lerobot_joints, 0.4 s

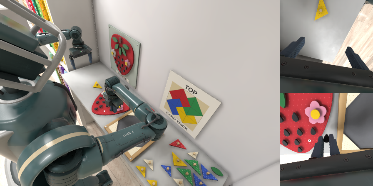R joints 78 12 -90 103 -101 90 -99, 362 30 62, -1 1 -100, 18 -98 -1, 15. L joints 65 82 -54 114 91 -102 -54, 371 404 172, 0 1 -100, -100 -9 0, 110. Torso joints 379. Base. Camera 79 -434 742, 52 49 -70, 75 -66 9
{"right_j1.pos": 78.2, "right_j2.pos": 11.7, "right_j3.pos": -89.7, "right_j4.pos": 103.2, "right_j5.pos": -101.4, "right_j6.pos": 90.2, "right_j7.pos": -98.8, "right_grip.pos": 14, "left_j1.pos": 64.6, "left_j2.pos": 82.3, "left_j3.pos": -53.7, "left_j4.pos": 113.7, "left_j5.pos": 91.1, "left_j6.pos": -101.6, "left_j7.pos": -54.5, "left_grip.pos": 100, "t1.pos": 379.0, "forward.pos": 0.0, "left.pos": 0.0, "turn_left.pos": 0.0}

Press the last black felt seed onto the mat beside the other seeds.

{"right_j1.pos": 77.9, "right_j2.pos": 1.1, "right_j3.pos": -91.0, "right_j4.pos": 98.6, "right_j5.pos": -101.9, "right_j6.pos": 90.2, "right_j7.pos": -98.1, "right_grip.pos": 12, "left_j1.pos": 64.6, "left_j2.pos": 82.3, "left_j3.pos": -53.7, "left_j4.pos": 113.7, "left_j5.pos": 91.1, "left_j6.pos": -101.6, "left_j7.pos": -54.5, "left_grip.pos": 100, "t1.pos": 379.0, "forward.pos": -0.1, "left.pos": 0.0, "turn_left.pos": 0.0}
